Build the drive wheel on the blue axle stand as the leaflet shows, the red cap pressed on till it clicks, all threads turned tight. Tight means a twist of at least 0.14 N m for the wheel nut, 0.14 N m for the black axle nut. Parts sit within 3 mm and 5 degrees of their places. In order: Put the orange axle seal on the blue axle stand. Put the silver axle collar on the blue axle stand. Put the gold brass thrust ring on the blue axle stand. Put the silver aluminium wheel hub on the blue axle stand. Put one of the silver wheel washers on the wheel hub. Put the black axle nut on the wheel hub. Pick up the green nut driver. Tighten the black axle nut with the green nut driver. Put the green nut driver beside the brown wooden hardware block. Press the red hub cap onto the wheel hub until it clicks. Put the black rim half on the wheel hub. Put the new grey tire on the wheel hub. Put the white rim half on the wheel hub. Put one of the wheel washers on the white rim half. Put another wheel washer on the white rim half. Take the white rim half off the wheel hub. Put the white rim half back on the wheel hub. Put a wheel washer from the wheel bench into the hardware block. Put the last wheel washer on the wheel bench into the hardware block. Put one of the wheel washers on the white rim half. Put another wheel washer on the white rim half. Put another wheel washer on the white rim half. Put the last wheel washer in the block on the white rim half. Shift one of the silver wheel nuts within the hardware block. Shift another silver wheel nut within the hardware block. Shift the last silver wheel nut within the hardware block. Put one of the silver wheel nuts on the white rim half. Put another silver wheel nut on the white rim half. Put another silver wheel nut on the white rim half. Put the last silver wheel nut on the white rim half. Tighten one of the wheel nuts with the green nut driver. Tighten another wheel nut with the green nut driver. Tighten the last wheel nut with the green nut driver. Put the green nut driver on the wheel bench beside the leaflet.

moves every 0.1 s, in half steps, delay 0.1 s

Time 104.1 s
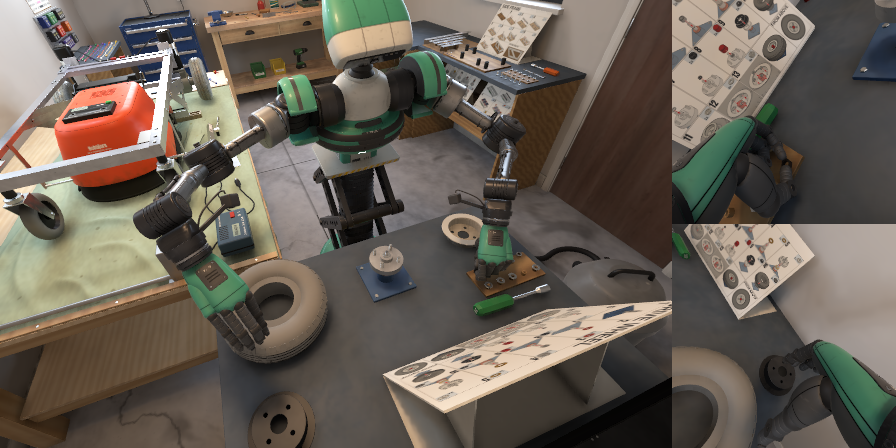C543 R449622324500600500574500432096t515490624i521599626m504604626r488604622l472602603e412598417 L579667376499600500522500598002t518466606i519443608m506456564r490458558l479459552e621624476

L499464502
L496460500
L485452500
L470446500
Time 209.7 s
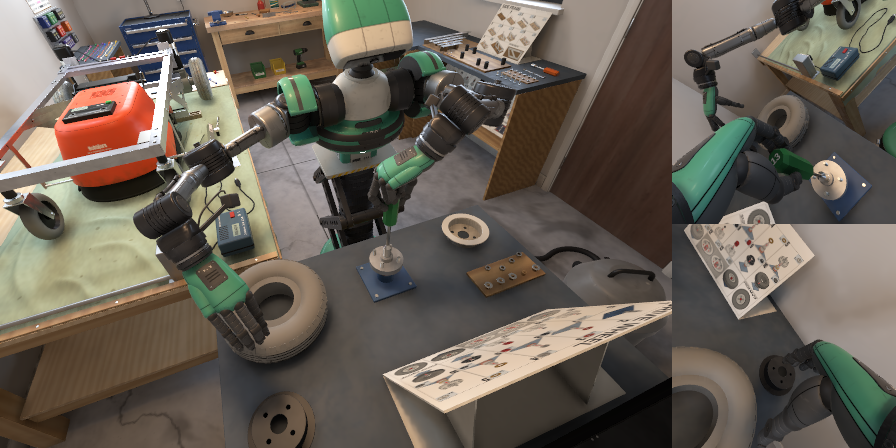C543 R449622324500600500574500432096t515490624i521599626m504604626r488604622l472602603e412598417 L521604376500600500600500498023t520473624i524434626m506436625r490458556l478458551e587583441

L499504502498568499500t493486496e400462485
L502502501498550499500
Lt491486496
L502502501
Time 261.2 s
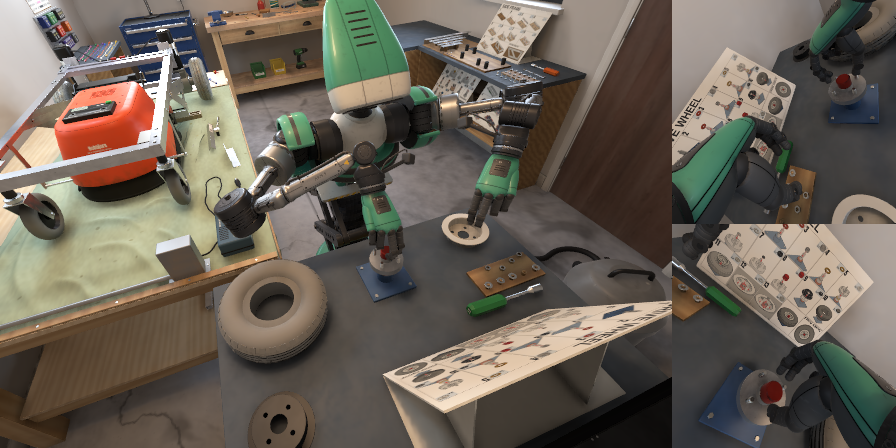C543 R519636377498600498533499406040t515519625i524574626m506574625r490540566l479539559e432618392 L573624386500600500550500587044t516483624i523424625m506424625r490460566l478461559e627597476

hold
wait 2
Rt500494501i500509500m500504500r500500501
Rt499476500i499528496m500519499r499501515l501499507
Rt499460493i498539491m499539493r496523541l499506528
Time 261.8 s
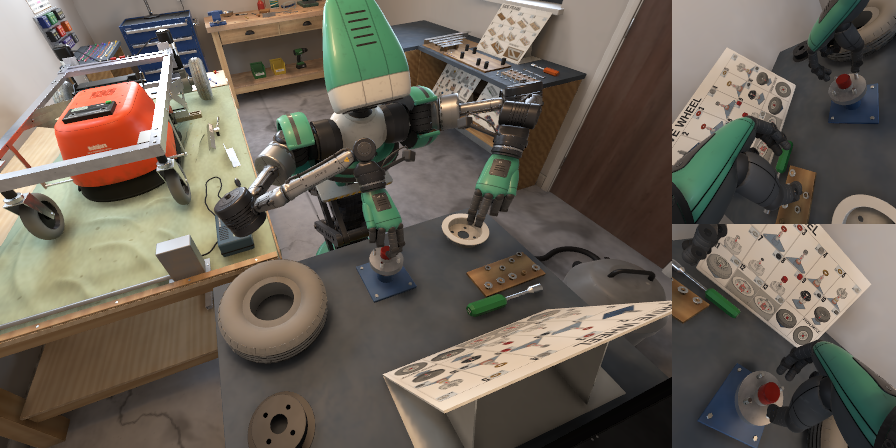C543 R519635377498600498533499406043t515518625i524576626m506575625r490540566l479539559e432618392 L573624386500600500550500587044t516483624i523424625m506424625r490460566l478461559e627597476

Rt500458485i497542483m498545486r494564545l494539544
Rt499469483m498536484r496580523l490579522
Rt500483487i499515490r500559500l491574497
Rt501493493r503526492l495545478
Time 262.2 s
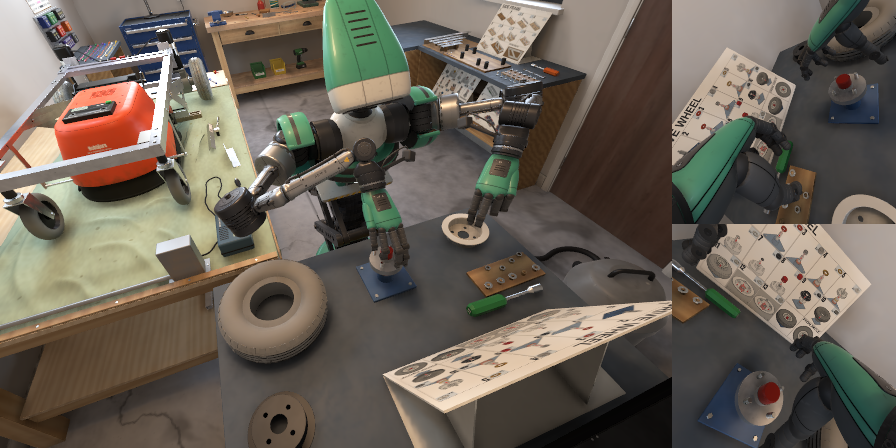C543 R519635377498600498533499406096t514471613i521624611m504623613r485598616l472579606e432618392 L573624386500600500550500587044t516483624i523424625m506424625r490460566l478461559e627597476

Rr502514492l500515486
R498496499t501503503i500498502m500497502r501502501l503498502
R496482494t500510508i500492507m500491507r500494507l504492508
R489470484500502500500t500512509i500489509m500488509r500489509l502491509e493482501
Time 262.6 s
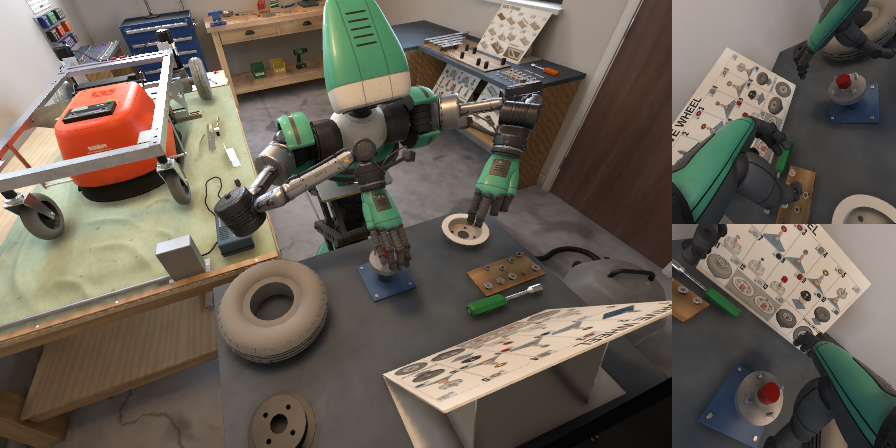C543 R519635377498600498533499406096t515465607i521629608m504630609r487628607l469623586e432618392 L573624386500600500550500587044t516483624i523424625m506424625r490460566l478461559e627597476

R477476463500506500500t500509507i500493506m500495505r500498502l501500500
R463490440501510498500t500504502i500499500m500501499r500500499l500501500
R452502422501512498500t500494496i500498501m500499501r500498501l500498502
R446508410500514500500t500497498i500496503m500495504
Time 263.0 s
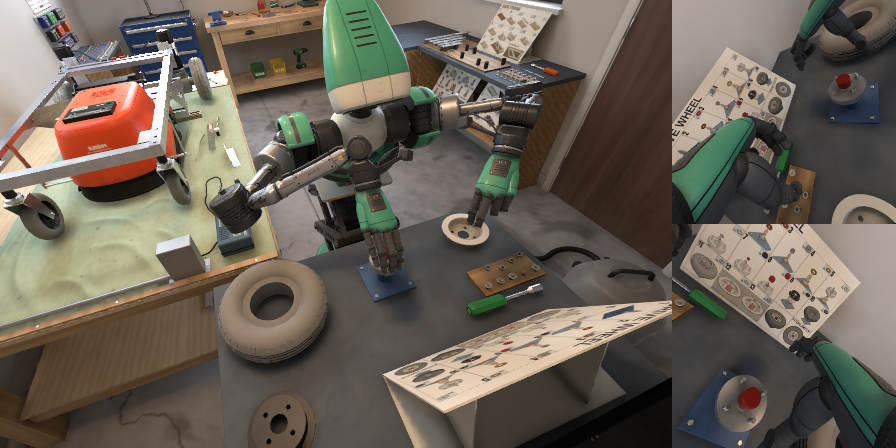C543 R515630370498600499530499404096t515476617i521620615m504621616r487620613l472617592e429616393 L573624386500600500550500587044t516483624i523424625m506424625r490460566l478461559e627598476

R443510407500516500500t500499500i500497503m500496504
R443512407500516500500t500503502i500498502m500497502
R442514409498516499500t500503502e475502513
R444514410498516499500t500506503i500496502m500497501e480500511
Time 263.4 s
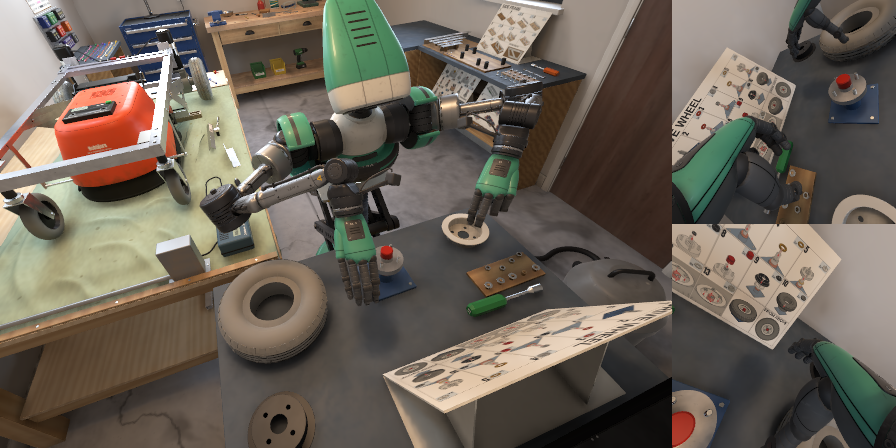C543 R502632351498600500519500402096t515474615i521617618m504617619r487617615l472614596e422618396 L573624386500600500550500587044t516483624i523424625m506424625r490460566l478461559e627598476

R444512410498516499500t500514505i500491503m500495501e486500507
R444514410500516500500t500501501i500500499m500501500
R443516407500516500500
R445516408498516499500i500505498m500503499
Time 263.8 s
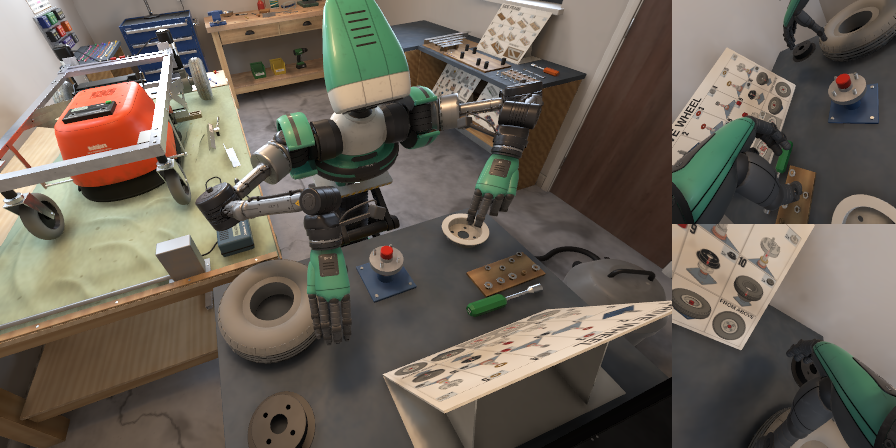C543 R490636333499600500508500400096t515484620i521611620m504614620r487617615l472614596e419618398 L573624386500600500550500587044t516483624i523424625m506424625r490460566l478461559e627598475

R444518410498516499500
R446520410498516499500t500499499
R446524410498516499500
R447528411498516499500
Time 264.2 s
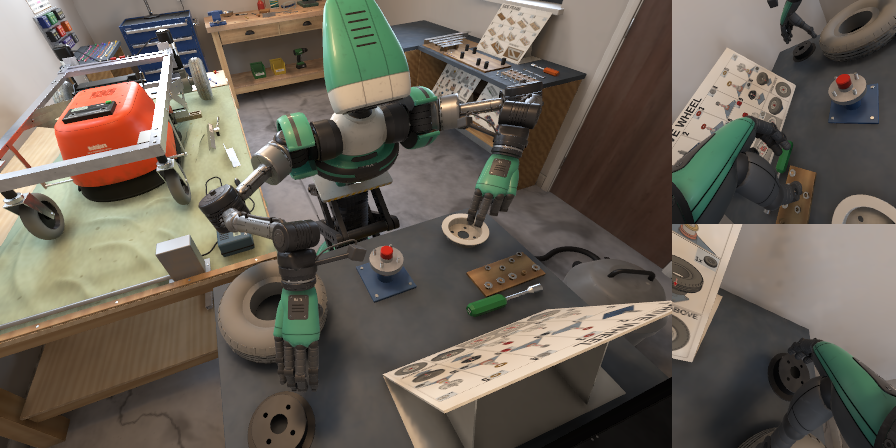C543 R477639314499600500497500400096t515478618i521616618m504617619r487617615l472614596e421619397 L573624386500600500550500587044t516483624i523424625m506424625r490460566l478461559e627598476

R450532415498516499500e535496485
R454532421498514499500e540494485
R462526437498510499500
R474520456497508501500
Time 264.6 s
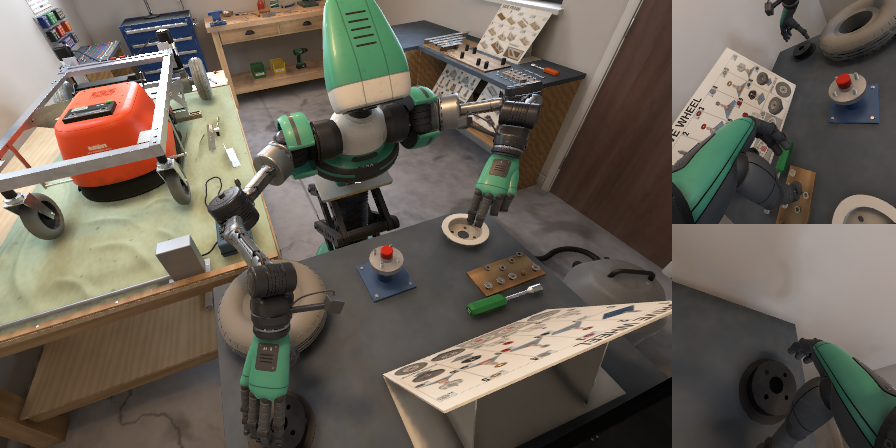C543 R466646297500600501486501401096t515478617i521616618m504617619r487617615l472614596e428618393 L573624386500600500550500587044t516483624i523424625m506424625r490460566l478461559e627597476

R488510477
R499502493
hold
R502498501500500500500
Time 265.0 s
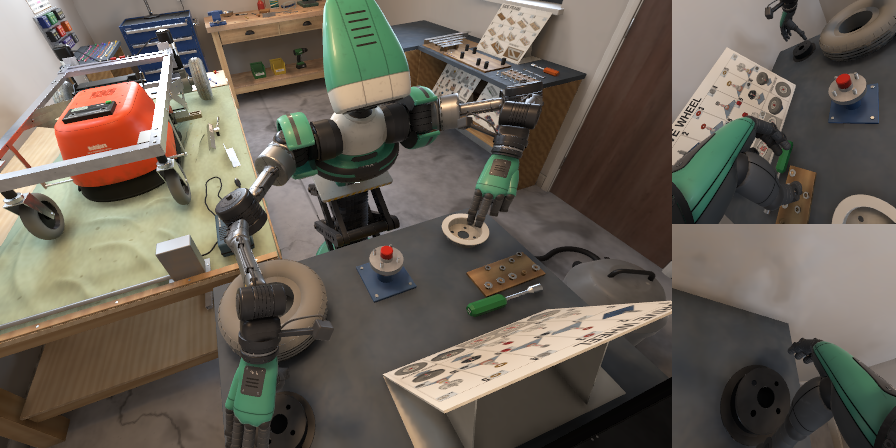C543 R462649291500600500482500402096t515478617i521616618m504617619r487617615l472614596e433618392 L573624386500600500550500587044t516483624i523424625m506424625r490460566l478461559e627597476

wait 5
R500498500
hold
hold
hold
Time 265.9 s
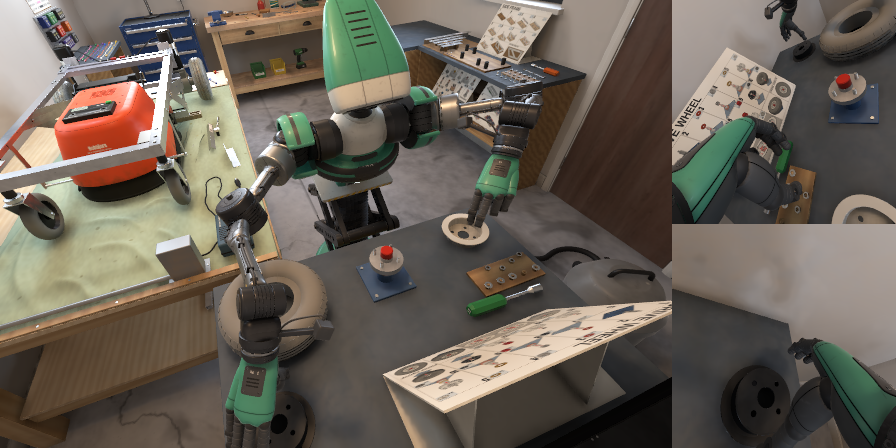C543 R462648290500600500482500402096t515478617i521616618m504617619r487617615l472614596e433618392 L573624386500600500550500587044t516483624i523424625m506424625r490460566l478461559e627597476

R501520503
R503542503
R501558503
R499556502
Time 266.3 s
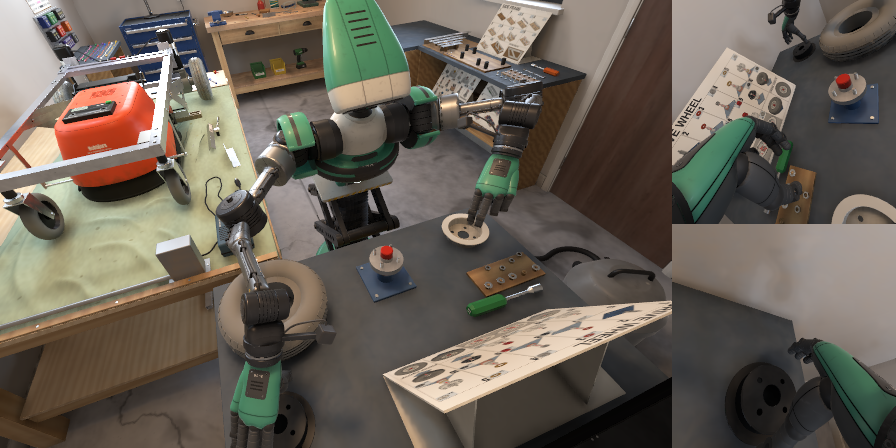C543 R463654291500600500482500402096t515478617i521616618m504617619r487617615l472614596e432620392 L573624386500600500550500587044t516483624i523424625m506424625r490460566l478461559e627597476

R499546502
R499532502
R500516500
hold
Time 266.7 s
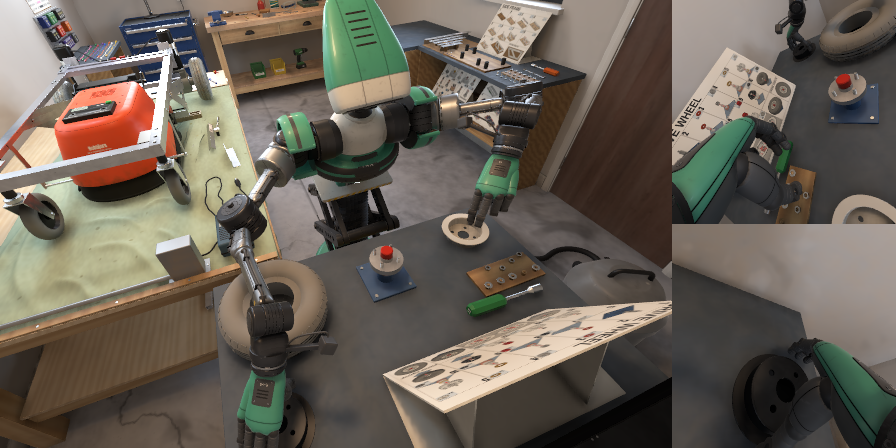C543 R462663291500600500482500402096t515478617i521616618m504617619r487617615l472614596e431624393 L573624386500600500550500587044t516483624i523424625m506424625r490460566l478461559e627597476

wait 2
Rt500505503i500496503m500495503r500496503l500495504
hold
Ri500495503m500495503r500495503
Ri500494504m500495503r500495503l500494504
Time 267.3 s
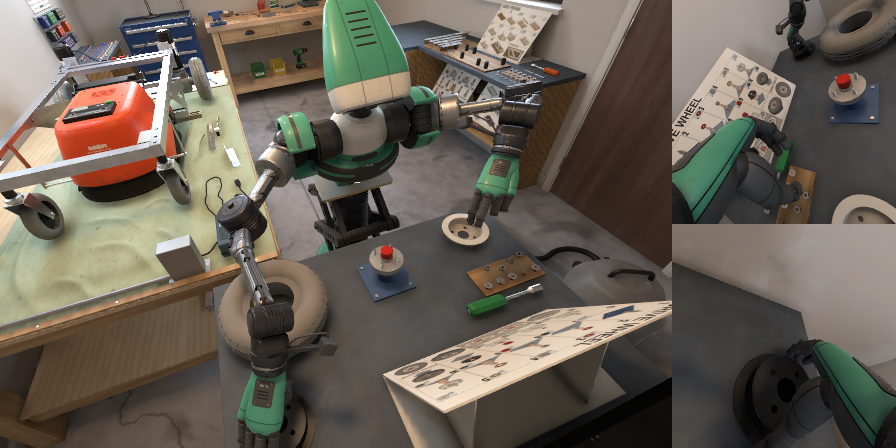C543 R462663291500600500482500402096t515481620i521613620m504613621r487614618l472610599e431625393 L573624386500600500550500587044t516483624i523424625m506424625r490460566l478461559e627597476

Rt500504502i500495503m500496503r500495503l500493505
Rt500504502i500494502m500495502r500495502
Rt500504502i500494502m500495501r500494501
Rt500503502m500495501r500495501l500496502
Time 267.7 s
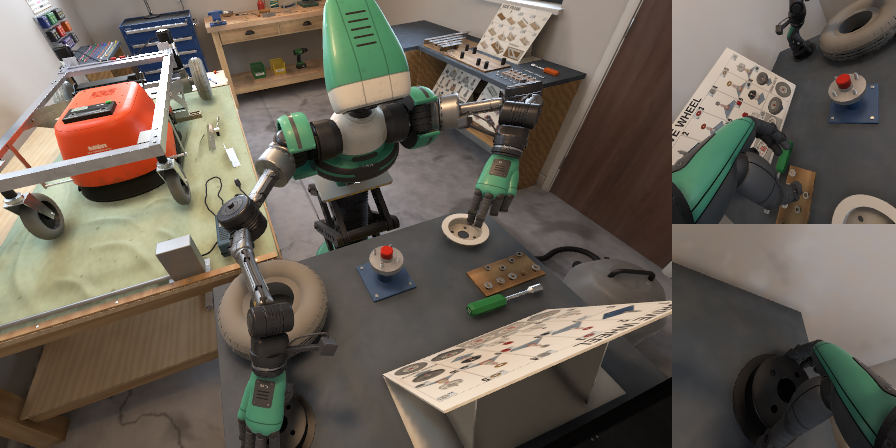C543 R462663291500600500482500402096t515485622i521606624m504608625r488608621l472601604e431625393 L573624386500600500550500587044t516483624i523424625m506424625r490460566l478461559e627597476

Rt500504502i500503499m500495501r500494500l500495502
Rt500504501m500495500r500495500l500495502
Rt500501500m500501500r500498500l500501499
Rt500510502i500495501m500497500l500507497
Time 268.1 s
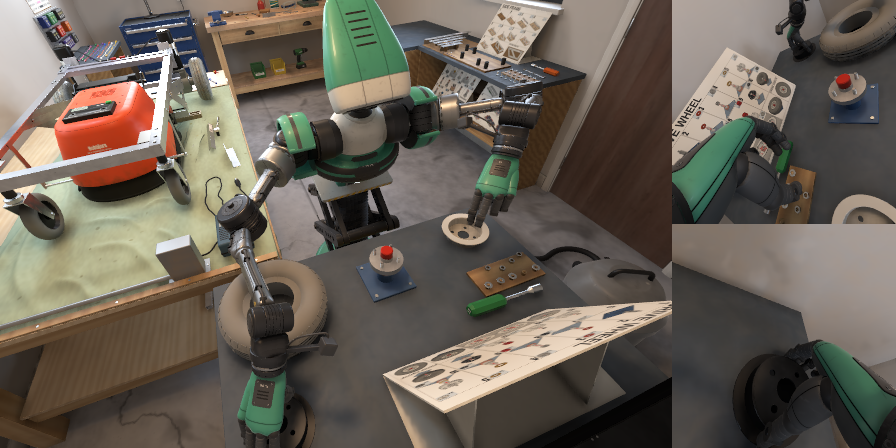C543 R462663291500600500482500402096t515489623i521607624m504603625r488600621l473593608e431625393 L573624386500600500550500587044t516483624i523424625m506424625r490460566l478461559e627597476

Rt500522504i499489503m500494501
Rt501529504i499486504m500490501
Rm500489500
Rt500530503i499481505m500483500r500495501l500497501
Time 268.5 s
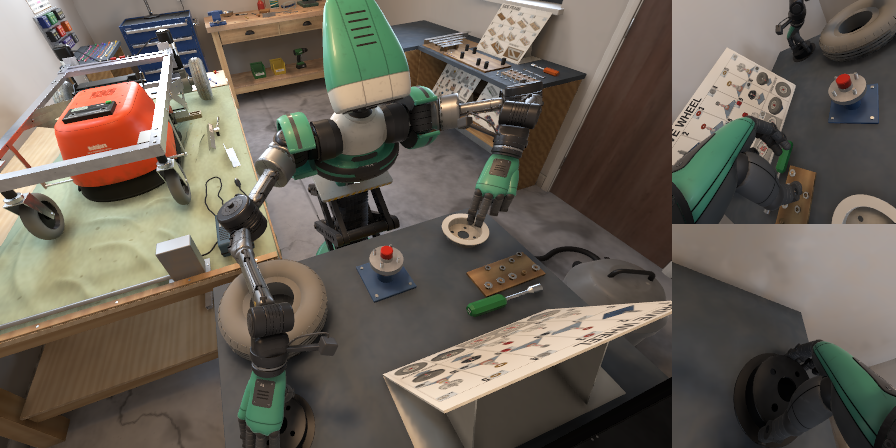C543 R463663291500600500482500402096t515493624i521605624m504604625r488601622l473599605e431625393 L573624386500600500550500587044t516483624i523424625m506424625r490460566l478461559e627597476

Ri499479505l500496502
Rm501483500
Ri499481504m501485500r501498500
R501492503
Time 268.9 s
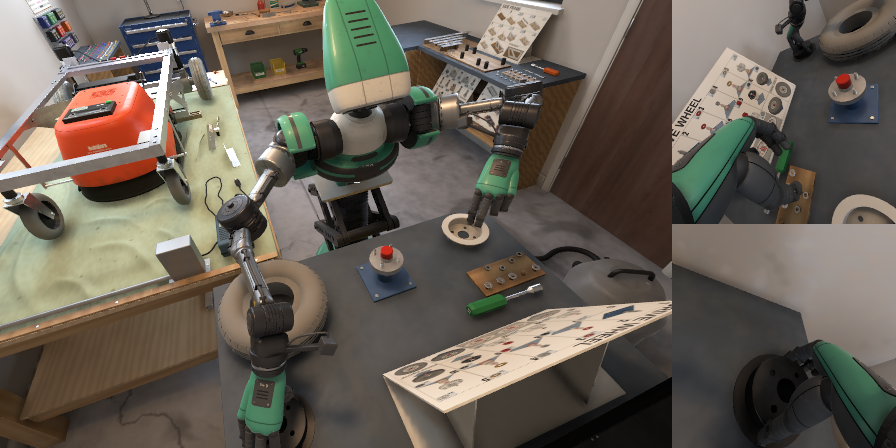C543 R462663291500600500482500402096t515491624i521604625m503601626r487598622l472596606e431625393 L573624386500600500550500587044t516483624i523424625m506424625r490460566l478461559e627597476

R501474503
R506450511t500534503i499484504m501488500r500499500
R517424525e488470501
R527412543
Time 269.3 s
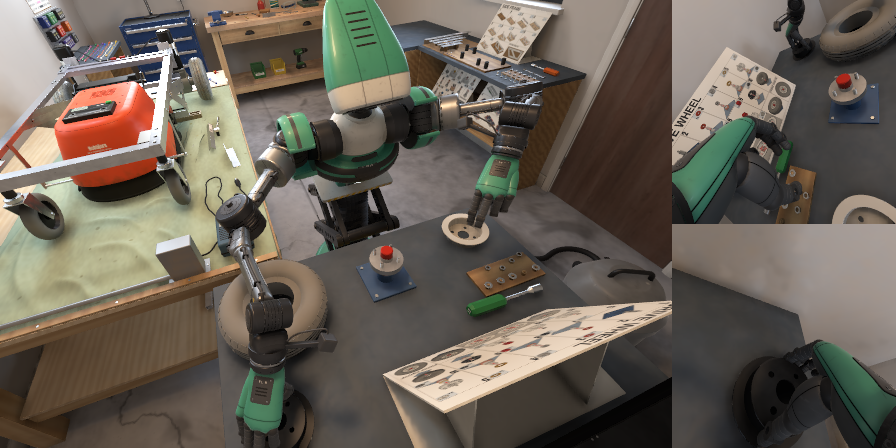C543 R463659292500600500482500402096t514490624i521602625m504600626r488598622l472596607e430623393 L573624385500600500550500587044t516483624i523424625m506424625r490460566l478461559e627598476

R532408556500498500500
R541418566
R547430577501498498500
R555448588
